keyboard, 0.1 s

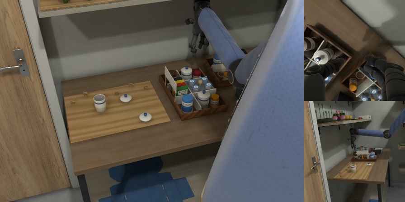R 237 878 1529, 2 100 0, 62 -1 78, 58, tips 0 -41 177, 15 39 178, -15 39 178. Base. Camera 1021, -1 63 78, 100 2 0

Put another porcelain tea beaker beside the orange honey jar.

> a22 s9
